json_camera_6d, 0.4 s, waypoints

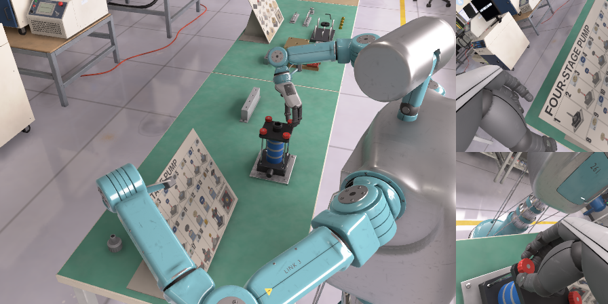R 219 -107 1429, 0 79 62, 33 58 -74, 17, tips 15 30 124, 24 63 125, 6 63 125. L -215 145 909, 11 73 68, 61 49 -62, 44, tips 15 -6 124, 15 -87 125, 6 -44 74. Base. Camera 1783, 0 -79 -62
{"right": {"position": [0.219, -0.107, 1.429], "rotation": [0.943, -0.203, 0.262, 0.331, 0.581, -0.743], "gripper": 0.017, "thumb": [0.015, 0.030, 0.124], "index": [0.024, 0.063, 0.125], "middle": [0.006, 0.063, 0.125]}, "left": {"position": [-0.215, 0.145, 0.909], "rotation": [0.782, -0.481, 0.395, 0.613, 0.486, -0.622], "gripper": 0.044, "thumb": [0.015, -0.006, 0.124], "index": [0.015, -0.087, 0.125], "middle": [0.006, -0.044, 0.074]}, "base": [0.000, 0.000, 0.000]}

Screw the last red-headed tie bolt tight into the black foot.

{"right": {"position": [0.220, -0.108, 1.429], "rotation": [0.824, 0.349, -0.446, -0.567, 0.505, -0.651], "gripper": 0.002, "thumb": [0.017, 0.046, 0.119], "index": [0.022, 0.053, 0.123], "middle": [0.006, 0.056, 0.122]}, "left": {"position": [-0.214, 0.145, 0.909], "rotation": [0.782, -0.481, 0.396, 0.613, 0.486, -0.622], "gripper": 0.044, "thumb": [0.015, -0.006, 0.124], "index": [0.015, -0.087, 0.125], "middle": [0.006, -0.043, 0.074]}, "base": [0.000, -0.001, 0.000]}
